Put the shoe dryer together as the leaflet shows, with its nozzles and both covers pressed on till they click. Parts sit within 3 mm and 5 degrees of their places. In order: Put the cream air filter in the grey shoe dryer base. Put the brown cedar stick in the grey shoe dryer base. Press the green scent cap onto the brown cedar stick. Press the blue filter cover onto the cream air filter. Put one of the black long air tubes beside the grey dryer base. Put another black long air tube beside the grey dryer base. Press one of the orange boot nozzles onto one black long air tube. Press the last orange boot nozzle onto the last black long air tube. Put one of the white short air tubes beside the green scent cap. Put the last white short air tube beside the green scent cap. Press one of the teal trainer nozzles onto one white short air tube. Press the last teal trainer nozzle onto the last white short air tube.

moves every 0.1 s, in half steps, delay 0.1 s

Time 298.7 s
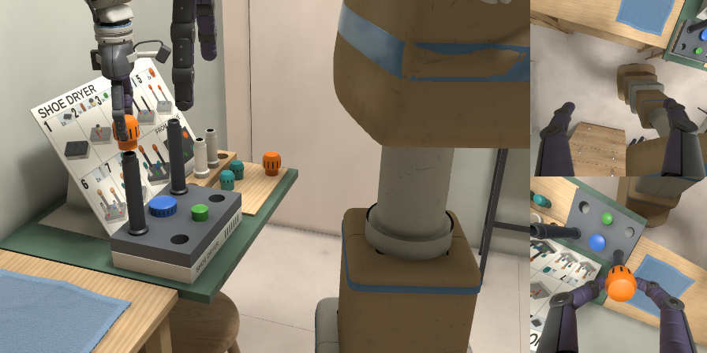C528 R442599485500600500507500400036t500476644i500528646e482508515 L485543385500600500506500600126t500575646i500426647e495471333

R504498501
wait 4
R505498503
hold
hold
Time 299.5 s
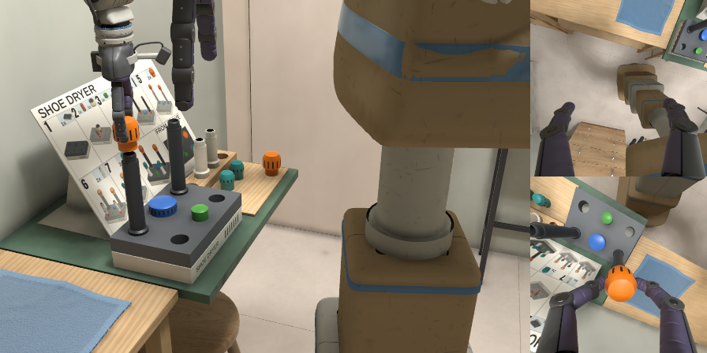C528 R442599486500600500507500400036t500476644i500528646e482508515 L485543385500600500506500600126t500575646i500426647e495471333

hold
R503504505
R504512507
R504516507
R503514503
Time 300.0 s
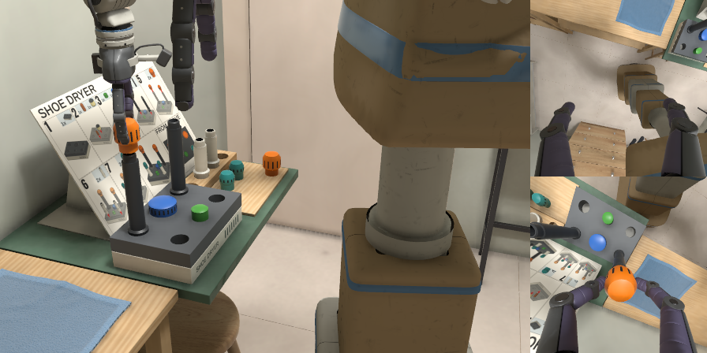C528 R442601486500600500507500400036t500476644i500528646e482509515 L485543385500600500506500600126t500575646i500426647e495471333

R504508501
hold
R504498501
hold
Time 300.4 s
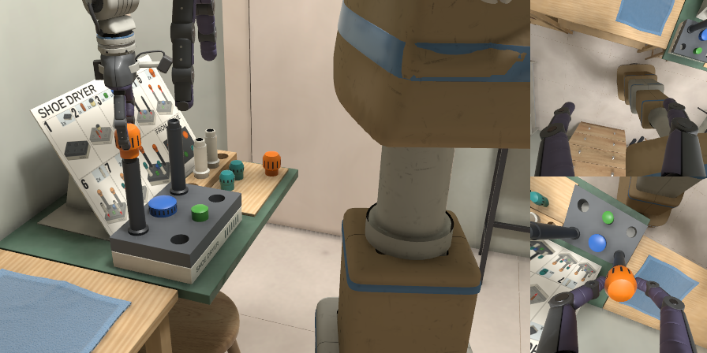C528 R442603486500600500507500400036t500476644i500528646e482510515 L485543385500600500506500600126t500575646i500426647e495471333

hold
R502504502
R502510502
R504518501
R506528501
